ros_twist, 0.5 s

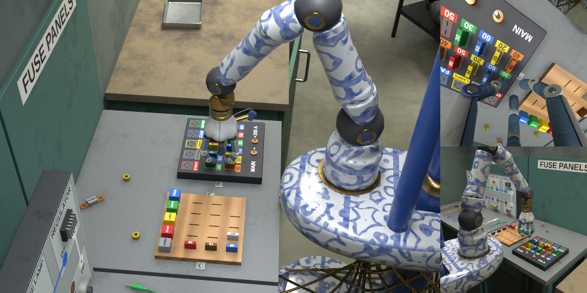R 401 -11 88, 0 0 -100, -12 99 0, 27, tips 0 -22 146, 18 10 146, -18 11 146. Base. Camera 181 1155 1212, 14 -72 -68, -98 -20 1

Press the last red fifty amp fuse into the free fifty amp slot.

twist: {linear: {x: 0.020, y: 0.234, z: 0.000}, angular: {x: 0.01, y: 0.01, z: 0.02}}
gripper: {position: 0.027}
thumb: {thumb_x: 0.000, thumb_y: 0.000, thumb_z: 0.000}
index: {index_x: 0.000, index_y: 0.000, index_z: 0.000}
middle: {middle_x: 0.000, middle_y: 0.000, middle_z: 0.000}
cmd_vel: {linear: {x: 0.000, y: 0.000}, angular: {z: 0.000}}
